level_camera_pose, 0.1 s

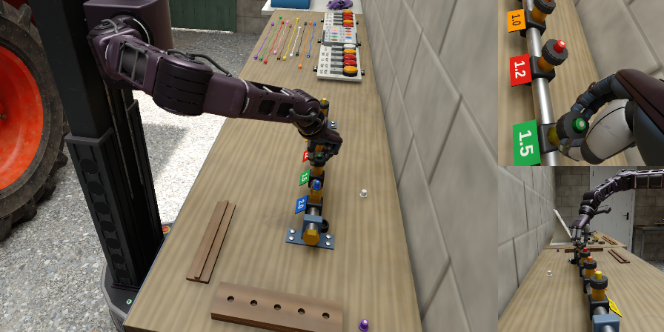R 177 537 754, 0 100 0, 80 0 61, 28, tips 13 18 105, 20 59 105, 5 59 105, -8 36 47, -18 35 43. Base. Camera 1495, 0 60 80, 100 0 0
R544634439500600500580500561028t500500500i500500500m500500500r500500500l500500500 B500500500

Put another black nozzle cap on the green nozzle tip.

R544634439500600500580500561013t501509499i499494499m500496499
